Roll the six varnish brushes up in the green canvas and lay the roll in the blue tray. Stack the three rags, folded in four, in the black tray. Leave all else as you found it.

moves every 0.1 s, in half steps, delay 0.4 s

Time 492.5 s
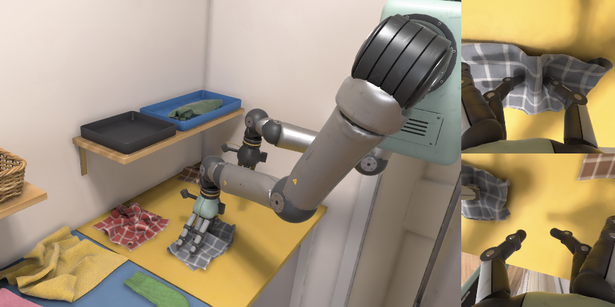C524 R525658541489599501513500599040t500470645i523603629m500528646r477602629e610607501 L497682504494600504550499586027t500515645i523397629m500470647r477397629e544601426

Lt500494500m500505500
Lt500495500m500505500
Lt500496500m500504500
Lt500497500m500504500
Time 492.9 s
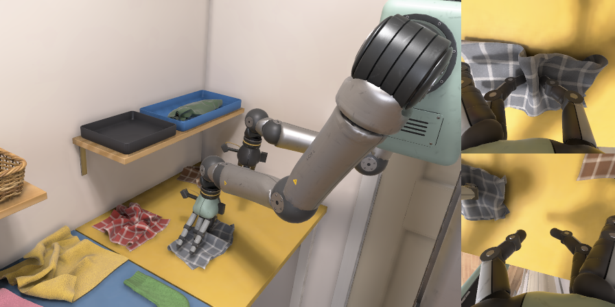C524 R525658541489599501513500599040t500470645i523603629m500528646r477602629e610607501 L497682504494600505550499586016t500509645i523397629m500475646r477397629e544601426

Lm500504500
Lm500504500
Lm500505500
Lm500505500
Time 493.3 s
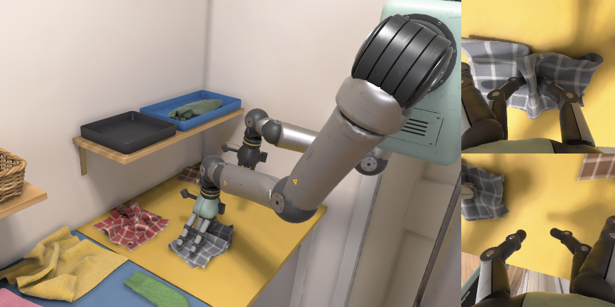C524 R525658541489599501513500599040t500470645i523603629m500528646r477602629e610607501 L497682504494600505550499586007t500503645i523397629m500479646r477397629e544601426

Lm500505500
Lt500495498i500501501m500507498
Lt500487493i500504503m500519492r500503502
Lt500480488i500506505m500530485r500506505
Lt500480487i500506505m500531484r500507505
Li500506505r500506505
Lt500481488i500506505r500506505
Li500507505r500507504
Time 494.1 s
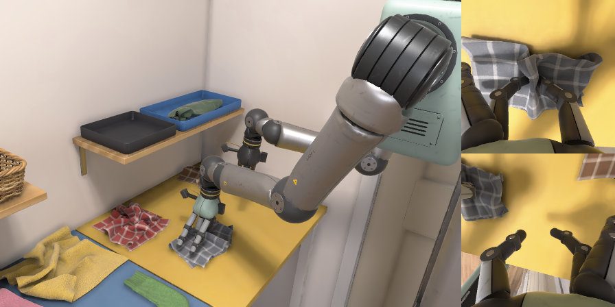C524 R525658541489599501513500599040t500470645i523603629m500528646r477602629e610607501 L497682504494600505550499586002t500501645i523399630m500482646r477399631e544601426

Li500507504r500507505
Li500507504r500506504
Li500507504r500507504
Li500507504r500505503
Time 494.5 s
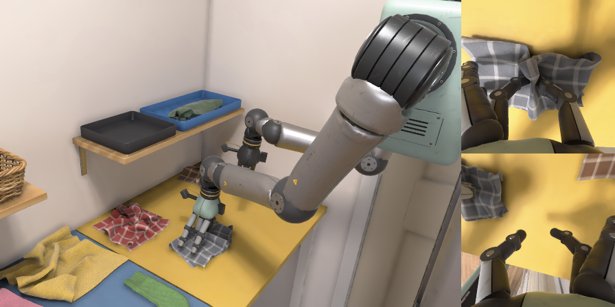C524 R525658541489599501513500599040t500470645i523603629m500528646r477602629e610607501 L497683504494600505550499586001t500501644i523406636m500482646r477406636e544601426

Li500507504
Li500507503r500503502
Lr500503501
Lr500502501
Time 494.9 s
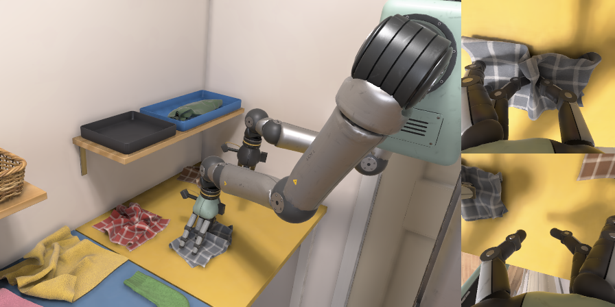C524 R525658541489599501513500599040t500470645i523603629m500528646r477602629e610607501 L497683504494600505550499586001t500501644i523415641m500482646r477415642e544601426

hold
Lr500502501
Lr500502501
hold
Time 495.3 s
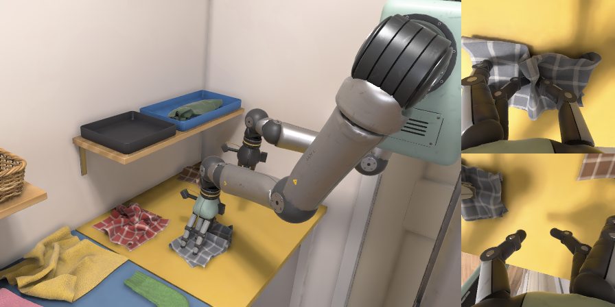C524 R525658541489599501513500599040t500470645i523603629m500528646r477602629e610607501 L497683504494600505550499586001t500501644i523423645m500482646r477419644e544601426

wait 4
L502500496
L502496496
L502490496
L502482496
L501476498
L501474498
L503470499
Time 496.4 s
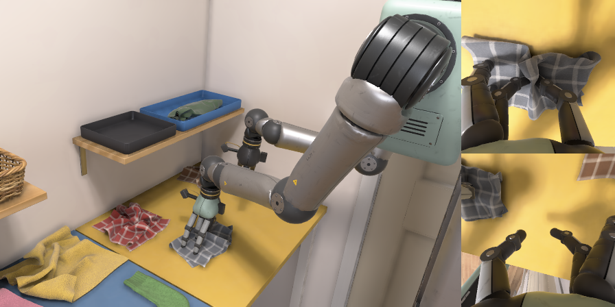C524 R525658541489599501513500599040t500470645i523603629m500528646r477602629e610607501 L497682504494600504550499586001t500501644i523423645m500482646r477420644e544601425

L502470496
L502464496499500502500
L502458496501502503500
L502452496503502504500
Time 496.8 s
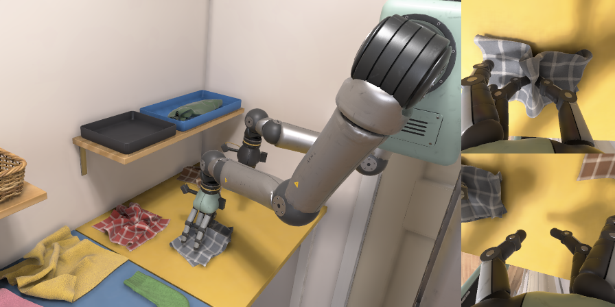C524 R525658541489599501513500599040t500470645i523603629m500528646r477602629e610607501 L497676504494600505550499586001t500501644i523423645m500482646r477420645e545602424

L501450494503502504500
L499448493502502505500
L500448496502504505500
L500446496502506505500
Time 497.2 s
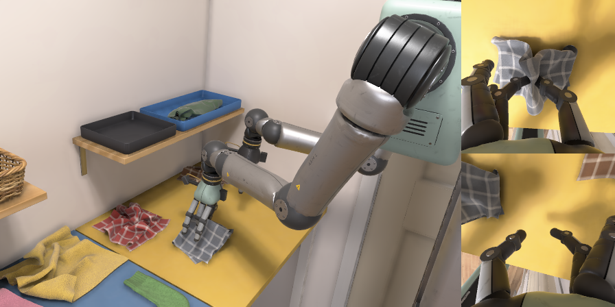C524 R525658541489599501513500599040t500470645i523603629m500528646r477602629e610607501 L497667503492600505551499586001t500501644i523423645m500482646r477420645e546603421

L499446493503508506500
L498446492505512507500
L500448491505516507500
L499450493505516507500
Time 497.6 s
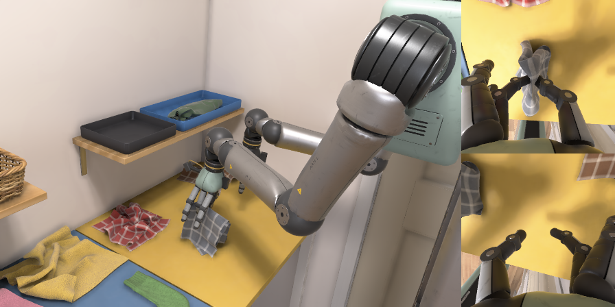C524 R525658541489599501513500599040t500470645i523603629m500528646r477602629e610607501 L497656502489599507554500584001t500501644i523423645m500482646r477420645e546604418

L498456492505516507500
L498468495504512505500
L500480496503506504500
L502490496
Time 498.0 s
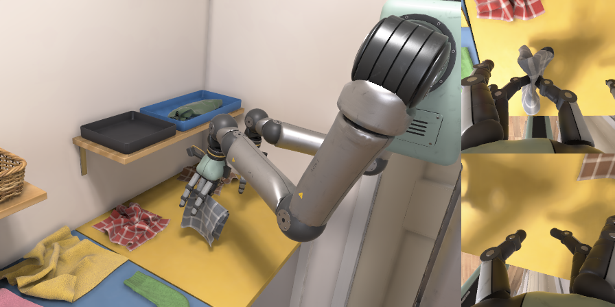C524 R525658541489599501513500599040t500470645i523603629m500528646r477602629e610607501 L496645501484598513562500578001t500501644i523423645m500482646r477420645e547605415

L502496496500502500500
hold
hold
hold
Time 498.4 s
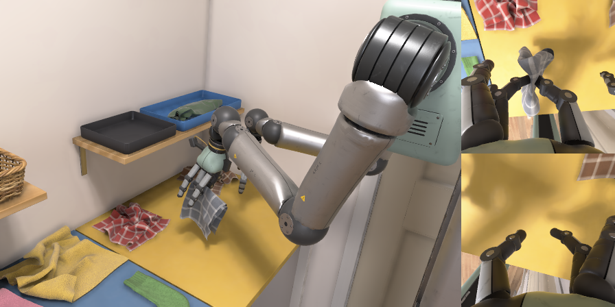C524 R525658541489599501513500599040t500470645i523603629m500528646r477602629e610607501 L496640500482597516567500575001t500501644i523423645m500482646r477420645e547605413

hold
hold
hold
hold
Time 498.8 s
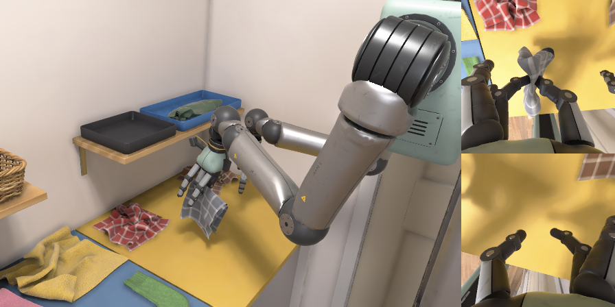C524 R525658541489599501513500599040t500470645i523603629m500528646r477602629e610607501 L496640500482597516567500574001t500501644i523423645m500482646r477420645e548606414

hold
hold
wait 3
L501492498501504503500
L499486497501508507500
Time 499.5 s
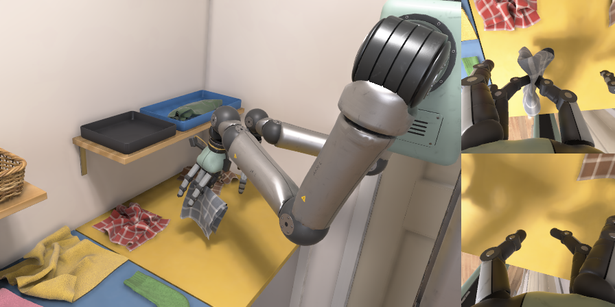C524 R525658541489599501513500599040t500470645i523603629m500528646r477602629e610607501 L496640500482597516567500574001t500501644i523423645m500482646r477420645e548606414

L499474493499514511500
L498464492499520515500
L497458489500524518500
L497454489499526520500e487500486
L497454489497526519500
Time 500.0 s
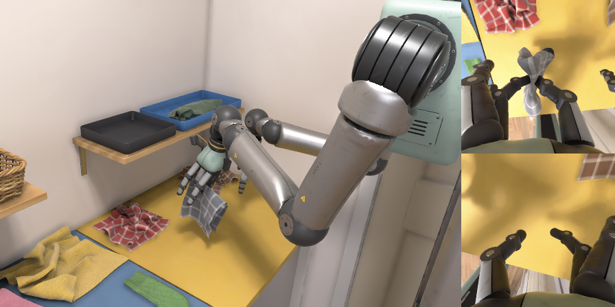C524 R525658541489599501513500599040t500470645i523603629m500528646r477602629e610607501 L495639500480597517569502572001t500501644i523423645m500482646r477420645e547606413

L494452490496526520500
L495452488498526521500
L497452489499526520500
L496450491497526519500
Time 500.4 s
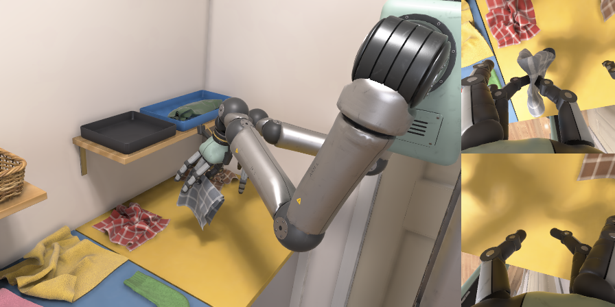C524 R525658541489599501513500599040t500470645i523603629m500528646r477602629e610607501 L494629498470593520581514557001t500501644i523423645m500482646r477420645e544606408

L493448492494526520500
L492446494493526521500
L494446494493524521500
L494446494491524520500
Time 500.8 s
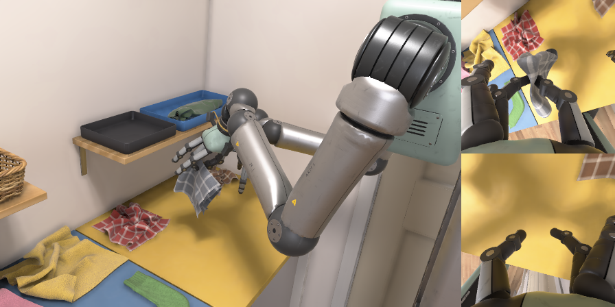C524 R525658541489599501513500599040t500470645i523603629m500528646r477602629e610607501 L493618496460588525587528540001t500501644i523423645m500482646r477420645e540605404

L492444494491524520500
L492442494493524521500
L492444494493524521500e499498511
L488440496491526520500e502498522
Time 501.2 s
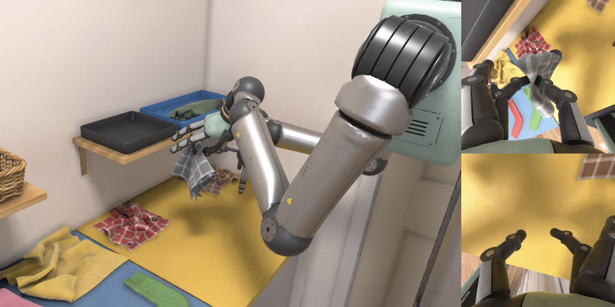C524 R525658541489599501513500599040t500470645i523603629m500528646r477602629e610607501 L491607495452583529587544521001t500501644i523423645m500482646r477420645e536604404

L486434501490524519500e497494532
L477426508489524521500e490488544
L473424513489522521500e488482553
L469424515487522520500
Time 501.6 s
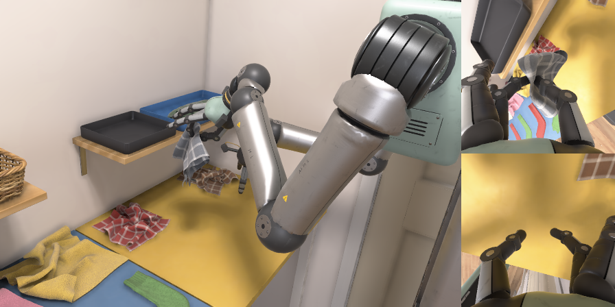C524 R525658541489599501513500599040t500470645i523603629m500528646r477602629e610607501 L488594494445576534581558502001t500501644i523423645m500482646r477420645e536604406

L467426516487520520500
L459438521489516517500
L450450530492514511500
L439464538494510508500
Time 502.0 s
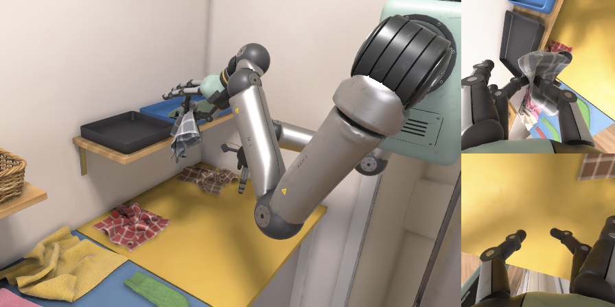C524 R525658541489599501513500599040t500470645i523603629m500528646r477602629e610607501 L482578496440570538570569482001t500501644i523423645m500482646r477420645e534600418

L433478541494506506500
L429486544497504505500
L433492541498504504500
L440500536
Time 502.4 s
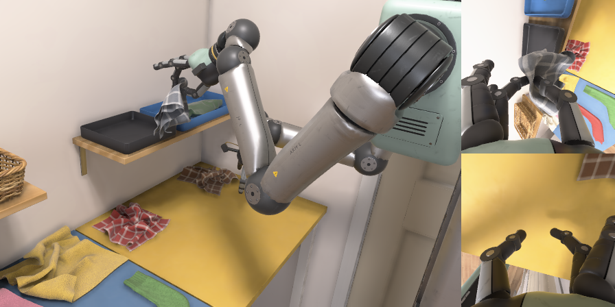C524 R525658541489599501513500599040t500470645i523603629m500528646r477602629e610607501 L472566503438567540560574468001t500501644i523423645m500482646r477420645e527593427

L445508534
L449516532
L452520531
L455518528
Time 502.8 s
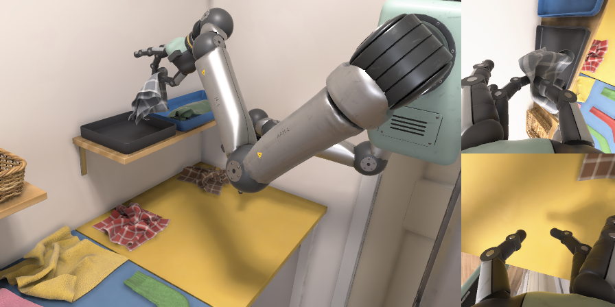C524 R524658541489599501513500599040t500470645i523603629m500528646r477602629e610607501 L456564513438567540556574464001t500501644i523423645m500482646r477420645e516584430

L460516524
L471512516
L484506509
L495502504
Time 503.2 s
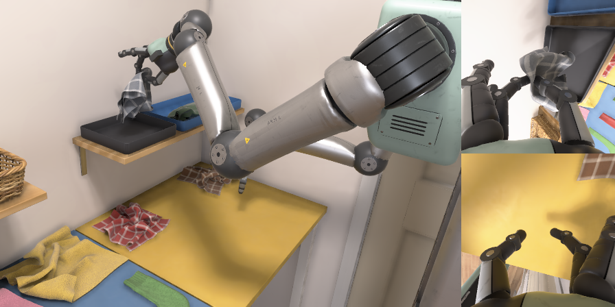C524 R525658541489599501513500599040t500470645i523603629m500528646r477602629e610607501 L445568520438567540556574464001t500501644i523423645m500482646r477420645e509577430

hold
hold
hold
L501498498
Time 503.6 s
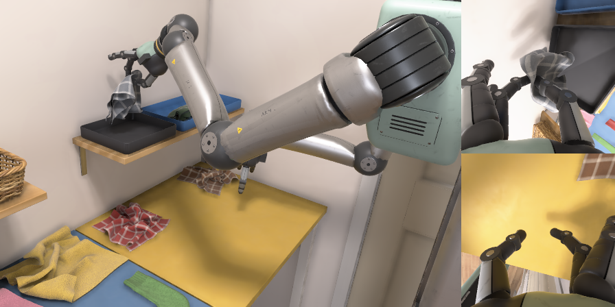C524 R524658541489599501513500599040t500470645i523603629m500528646r477602629e610607501 L439570524438567540556574464001t500501644i523423645m500482646r477420645e506575430

hold
hold
hold
hold
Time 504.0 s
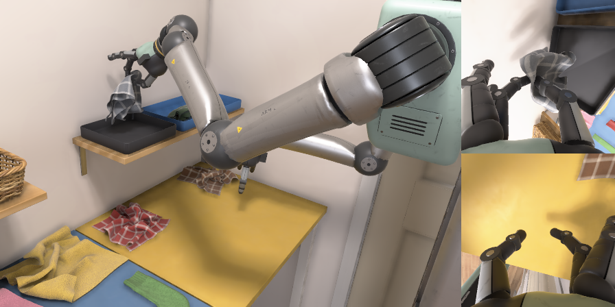C524 R525658541489599501513500599040t500470645i523603629m500528646r477602629e610607501 L439570524437567540556574464001t500501644i523423645m500482646r477420645e506575429

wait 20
L500502500
L498506504
L492512507
L488518510
L487522511
L487524511
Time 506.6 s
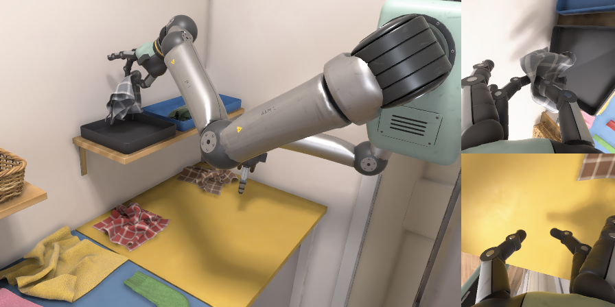C524 R525658541489599501513500599040t500470645i523603629m500528646r477602629e610607501 L438571524438567540556574464001t500501644i523423645m500482646r477420645e506574429

L493522505
L503522499498502499500
L516524491
L528522485499500497500
